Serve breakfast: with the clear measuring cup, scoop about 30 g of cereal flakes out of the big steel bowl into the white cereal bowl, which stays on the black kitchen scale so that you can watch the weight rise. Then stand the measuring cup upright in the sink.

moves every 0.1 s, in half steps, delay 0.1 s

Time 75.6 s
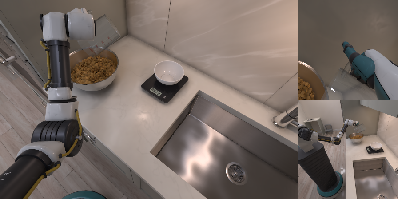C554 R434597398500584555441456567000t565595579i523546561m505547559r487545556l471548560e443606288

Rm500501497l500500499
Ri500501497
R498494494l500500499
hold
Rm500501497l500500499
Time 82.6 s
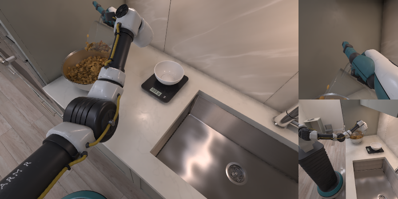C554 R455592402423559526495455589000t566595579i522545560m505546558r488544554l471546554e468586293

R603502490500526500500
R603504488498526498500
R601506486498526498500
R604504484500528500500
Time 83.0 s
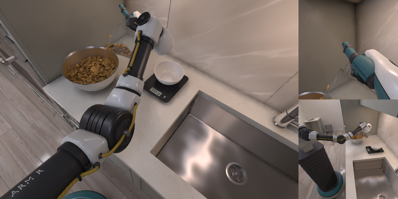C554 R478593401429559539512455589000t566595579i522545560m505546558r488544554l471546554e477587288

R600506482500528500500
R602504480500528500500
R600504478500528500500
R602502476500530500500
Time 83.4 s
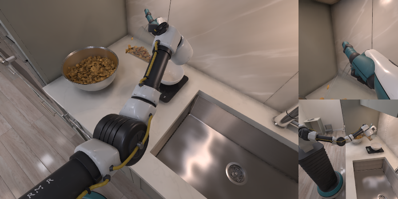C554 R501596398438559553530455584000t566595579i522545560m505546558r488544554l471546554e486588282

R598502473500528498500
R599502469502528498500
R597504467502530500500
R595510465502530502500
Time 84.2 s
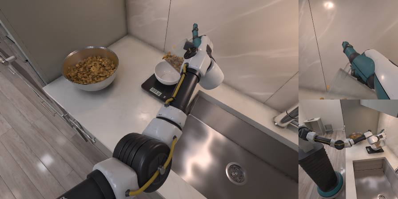C554 R544603387464555575563455563000t566595579i522545560m505546558r488544554l471546554e497588271

R525516484496516494500
R505508492495508492500
R494498496495504492500
hold
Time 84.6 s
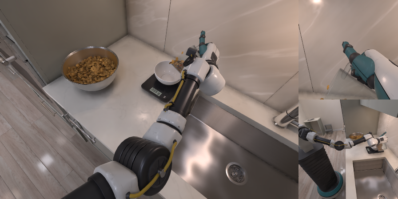C554 R550607386473558577567454558000t566595579i522545560m505546558r488544554l471546554e497590270

hold
hold
hold
hold
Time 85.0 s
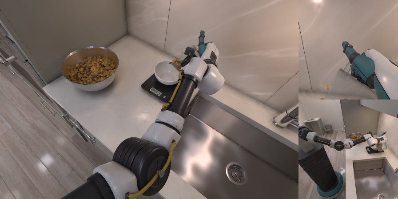C554 R550607386474559576567454558000t566595579i522545560m505546558r488544554l471546554e497591269

R492494493498500500500
R490494493
hold
R494492494
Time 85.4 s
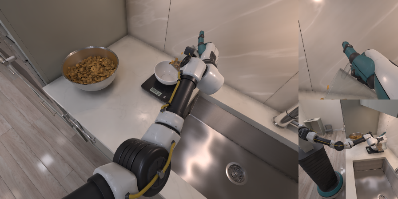C554 R549607385474560576567455559000t566595579i522545560m505546558r488544554l471546554e497591269

hold
hold
R492494497496500494500
R486494501491500487500
R477494506486500479500
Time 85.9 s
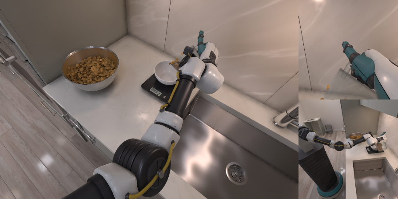C554 R549607386476562575566454559000t566595579i522545560m505546558r488544554l471546554e497591269

R471496510480500472500
R469496514477500466500
R467498516477500464500
R465498517475500464500
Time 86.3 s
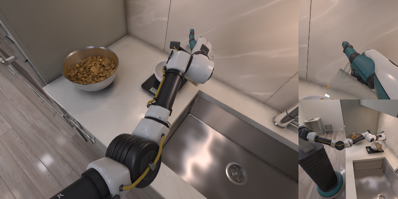C554 R545608388491576564555450567000t566595579i522545560m505546558r488544554l471546554e493593273

R465498517475500464500
R467498518479500466500
R467498516480500470500
R469496514482500475500
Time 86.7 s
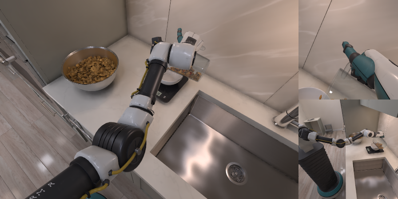C554 R539609393511586550543450575000t566595579i522545560m505546558r488544554l471546554e484593280

R473492512484500477500
R479494508487500483500
R481496507491500487500
R481496507491500485500
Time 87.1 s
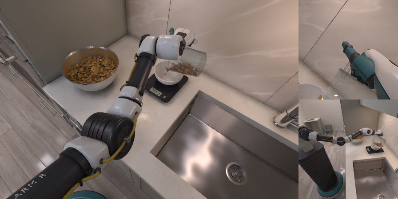C554 R534609395524588541536453581000t566595579i522545560m505546558r488544554l471546554e478592285

R479496508489500483500
R477494508487500481500
R477498508487500483500
R492496499496500494500
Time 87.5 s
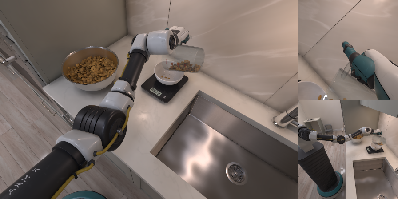C554 R531610398534588534530456584000t566595579i522545560m505546558r488544554l471546554e473590289

R507492488507500509500
R520490479513500517500
R520492479511500517500
R511492485507500511500
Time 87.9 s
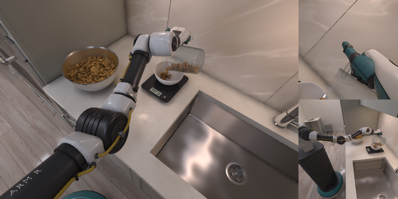C554 R533609397529588538533453582000t566595579i522546560m505546558r488544554l471546554e474591288

hold
hold
hold
hold
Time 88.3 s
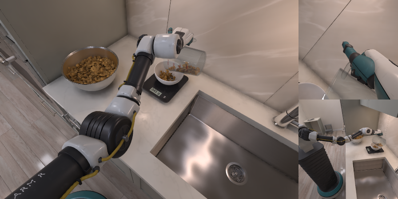C554 R534609396526588540534453581000t566595579i522546560m505546558r488544554l471546554e476592286

hold
R500496494
R502496496
hold
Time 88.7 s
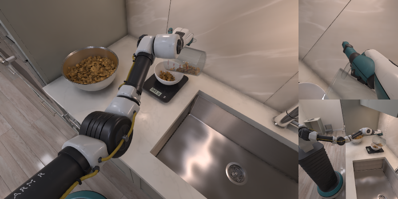C554 R534609396526588540534453581000t566595579i522546560m505546558r488544554l471546554e476592286

R498494496500500500500
hold
hold
hold
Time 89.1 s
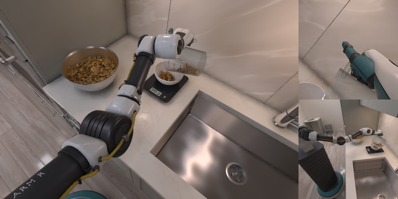C554 R534610396526588540534453581000t566595579i522546560m505546558r488544554l471546554e477591286

hold
R486494503493500489500
R475496512486500479500
R467498518482500475500
R471498514484500477500
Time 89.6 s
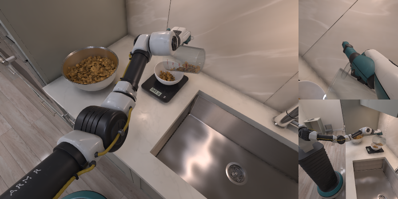C554 R532610398534588534530455584000t566595579i522546560m505546558r488544554l471546554e474590289

R490496497496500496500
R513492481511500515500
R528490474516500523500
R526490476516500521500
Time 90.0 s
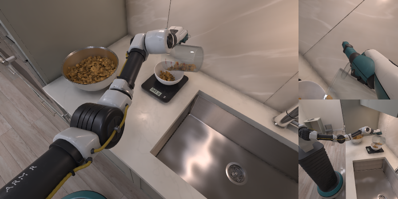C554 R532610398533588535530455584000t566595579i522546560m505546558r488544554l471546554e472589290

R513492485511500515500
hold
R494492498
hold
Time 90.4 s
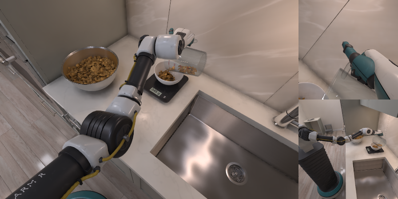C554 R535610396525588541535453581000t566595579i522546560m505546558r488544554l471546554e477591286

hold
hold
hold
hold
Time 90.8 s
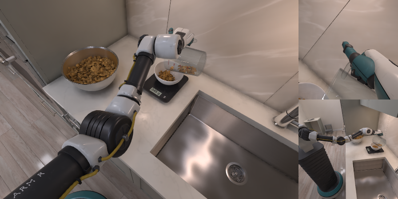C554 R534609396525588540535453581000t566595579i522546560m505546558r488544554l471546554e477591286

hold
hold
R484496505491500487500
R473498512484500477500
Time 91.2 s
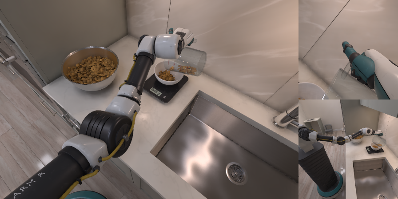C554 R534610396526588540534453581000t566595579i522546560m505546558r488544554l471546554e477591286

R467498516482500475500
R469498514484500477500
R479498508489500483500
R488498501493500489500
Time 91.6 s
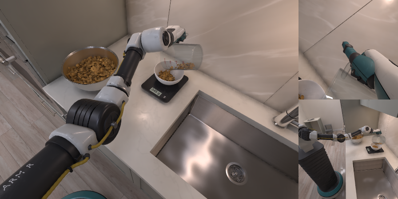C554 R529610400541586529526458587000t566595579i522546560m505546558r488544554l471546554e469587292

R488498501493500487500
R482500505489500485500
R480500504491500487500
R486498501493500489500
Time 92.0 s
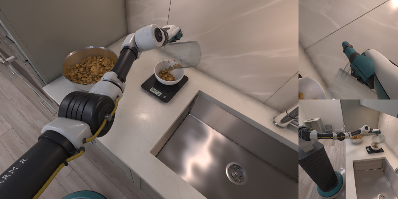C554 R527611401549584524523461589000t566595579i522546560m505546558r488544554l471546554e466584295

R490498499495500492500
R492496497
R496494494
R503492490502500504500
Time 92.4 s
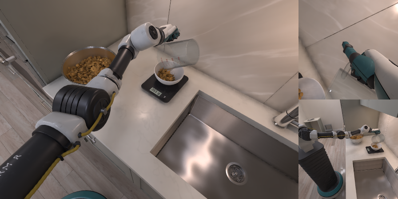C554 R526612402553582521521463590000t566595579i522546560m505546558r488544554l471546554e464580296

R513488483509500513500
R522486476516500521500
R526486472520500528500
R530484470520500530500
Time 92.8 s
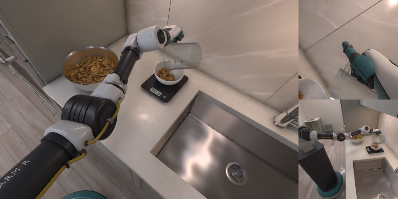C554 R529611400543586529526458587000t566595579i522546560m505546558r488544554l471546554e467585293

R526488474518500527500
R522490478516500523500
R511492487509500513500
R500492494502500504500
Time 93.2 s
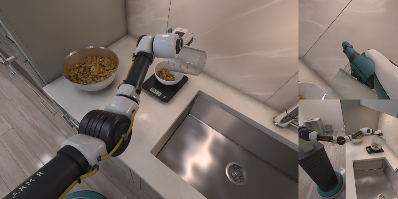C554 R534610396526588540534453581000t566595579i522546560m505546558r488544554l471546554e476591287

hold
hold
hold
hold
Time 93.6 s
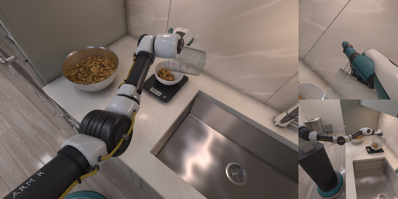C554 R534609396526588540535453581000t566595579i522546560m505546558r488544554l471546554e476591287

R496478494500498494500
R488464495499494490500
R458460503497490490500
R425468510495488490500
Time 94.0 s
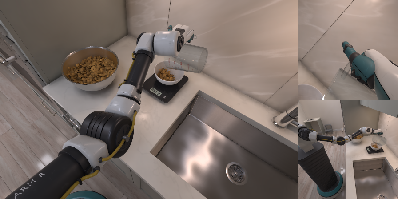C554 R533605396528587540530452582000t566595579i522546560m505546558r488544554l471546554e477591286

R401478514495486492500
R386484515495484492500
R381486513494484494500
R381484507494484494500
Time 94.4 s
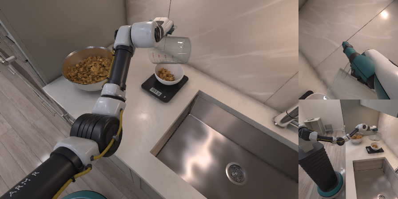C554 R512602400530587541518453587000t566595579i522546560m505546558r488544554l471546554e470596287

R380478501494484494500
R380474497495482492500
R380472493497482492500
R380476493499482492500
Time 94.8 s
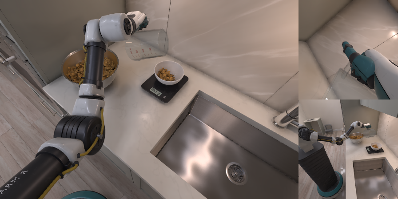C554 R486598400529586541505456590000t566595579i522546560m505546558r488544554l471546554e458601289

R382480491498482494500
R378486491496482496500
R379490489496482498500
R383494485498482498500
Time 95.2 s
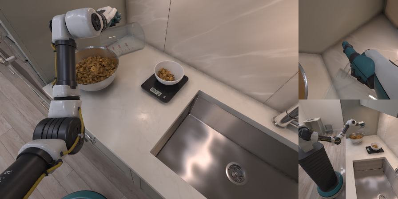C554 R461595399527586544491457590000t566595579i522546560m505546558r488544554l471546554e444604289

R397498482498482498500
R411502483496484496500
R439508487496486494500
R465512491499488492500
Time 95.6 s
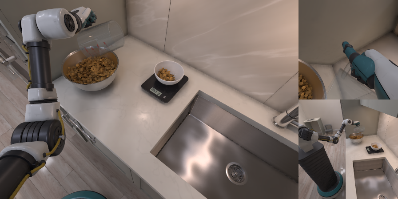C554 R440596397524586545479459589000t566595579i522546560m505546558r488544554l471546554e431606287

R486508495
R496500496500498498500
hold
hold
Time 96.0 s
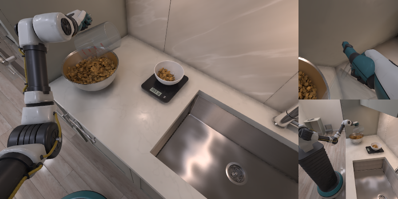C554 R437598396524585546474460588000t566595579i522546560m505546558r488544554l471546554e428608286

hold
hold
R496494500
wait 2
R496496498
hold
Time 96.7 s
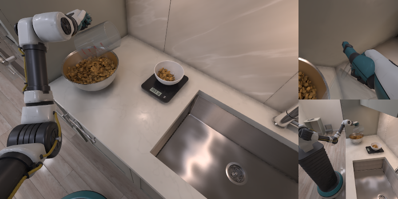C554 R437598396524585546474460588000t566595579i522546560m505546558r488544554l471546554e428607286

hold
R496504498500500494500
R492514499501498488500
R486532499502496480500
